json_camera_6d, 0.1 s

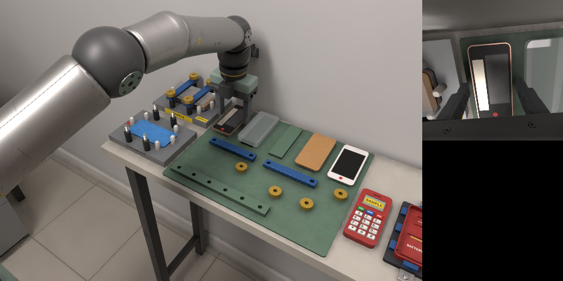R 59 -69 923, 4 75 66, 82 35 -44, 67. Base. Camera 1439, -4 -75 -66
{"arm": {"position": [0.059, -0.069, 0.923], "rotation": [0.565, -0.560, 0.606, 0.824, 0.351, -0.444], "gripper": 0.067}, "base": [0.000, 0.000, 0.000]}

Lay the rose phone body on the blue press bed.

{"arm": {"position": [0.059, -0.064, 0.927], "rotation": [0.565, -0.561, 0.605, 0.824, 0.351, -0.444], "gripper": 0.067}, "base": [0.000, 0.000, 0.000]}
